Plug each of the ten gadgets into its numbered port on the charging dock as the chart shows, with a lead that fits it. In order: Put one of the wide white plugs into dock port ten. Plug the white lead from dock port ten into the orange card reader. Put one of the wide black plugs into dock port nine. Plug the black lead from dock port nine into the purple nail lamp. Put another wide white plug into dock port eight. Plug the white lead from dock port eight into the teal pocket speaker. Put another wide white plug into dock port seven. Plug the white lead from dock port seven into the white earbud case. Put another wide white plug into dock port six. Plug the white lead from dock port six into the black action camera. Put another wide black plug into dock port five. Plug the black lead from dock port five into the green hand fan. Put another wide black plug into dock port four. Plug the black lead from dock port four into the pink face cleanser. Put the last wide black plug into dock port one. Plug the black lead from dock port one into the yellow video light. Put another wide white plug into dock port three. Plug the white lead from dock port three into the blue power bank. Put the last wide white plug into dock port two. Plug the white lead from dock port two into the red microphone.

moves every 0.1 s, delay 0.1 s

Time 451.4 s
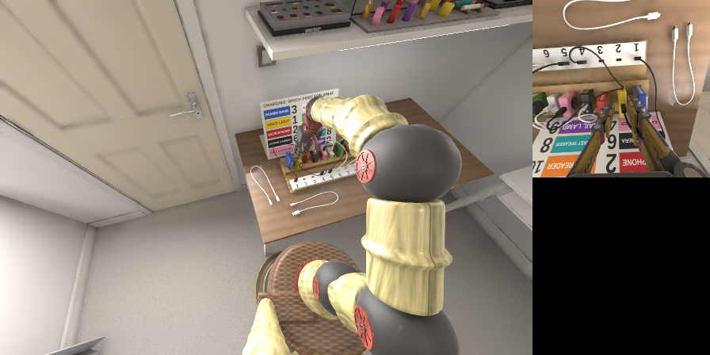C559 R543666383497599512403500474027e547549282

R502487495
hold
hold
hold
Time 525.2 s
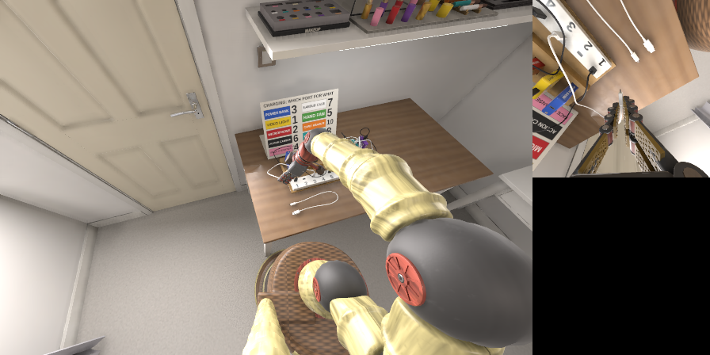C559 R520666349468594509471500404006e548550251

R505498503502477516500
R505503502501477516500
R505508502500477515500
R506518501499479513500
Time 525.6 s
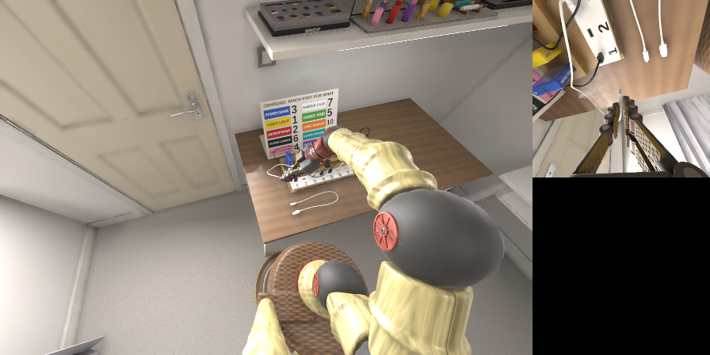C559 R522667351446584497505500400006e550554261

R506526500499483510500
R506532499499489506500
R506533500500494502500
R505530500
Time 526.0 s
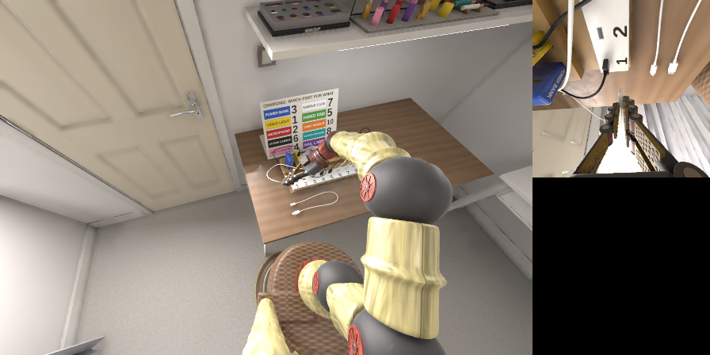C559 R525679351438577483526500404006e553562279

R503524499500500500500
R502515499
R502509499
hold
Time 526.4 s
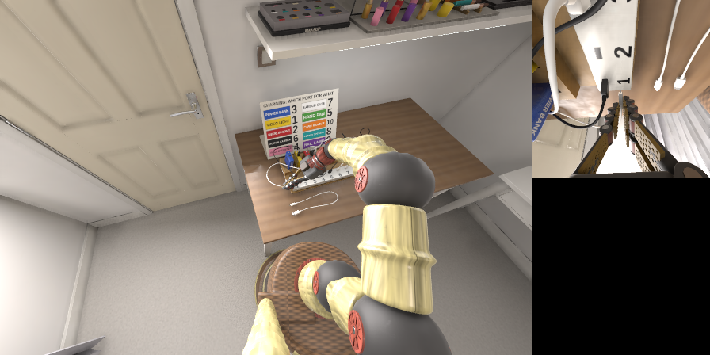C559 R526688352438576482527500404006e555567285

R501500499
hold
hold
R502498500500499500509
R504498500
